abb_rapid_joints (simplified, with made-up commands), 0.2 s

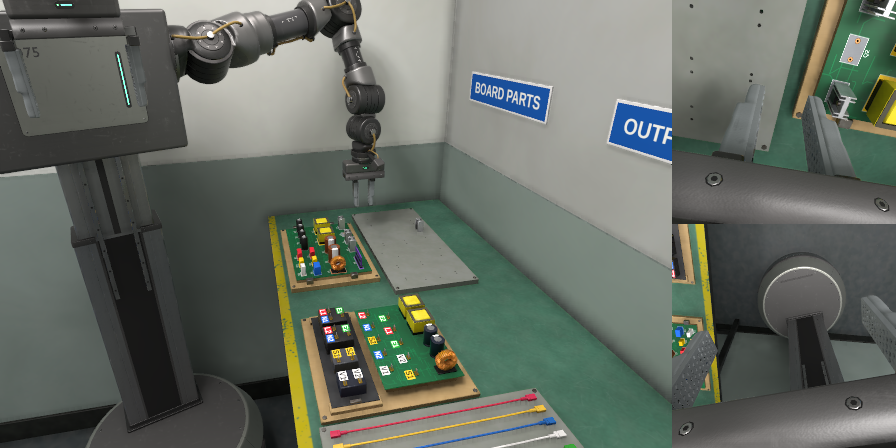R joints 151 -7 -131 96 -31 54 -159, 456 7 486, 0 0 -100, 0 -100 0, 110. L joints 36 110 -99 113 -27 -4 -110, 113 637 99, 0 0 -100, -32 -95 0, 30. Torso joints 839. Base. Camera 1093 0 564, -79 44 -42, 50 87 -3
T_ROB_R: MoveAbsJ [150.6,-7.2,-131.4,96.4,-30.6,54.4,-159.1], v10, fine, tool0;
T_ROB_R: g_MoveTo 110.0;
T_ROB_L: MoveAbsJ [35.6,109.6,-99.3,112.6,-26.9,-4.1,-110.1], v10, fine, tool0;
T_ROB_L: g_MoveTo 30.0;
Set_torso [839.1];
Set_base [0.0,0.0,0.0];

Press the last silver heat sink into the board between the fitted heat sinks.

T_ROB_R: MoveAbsJ [150.5,-7.1,-131.4,96.6,-30.6,54.2,-159.1], v20, fine, tool0;
T_ROB_L: MoveAbsJ [36.0,106.5,-93.8,102.1,-32.4,3.3,-112.1], v300, fine, tool0;
Set_base [0.1,0.0,0.0];
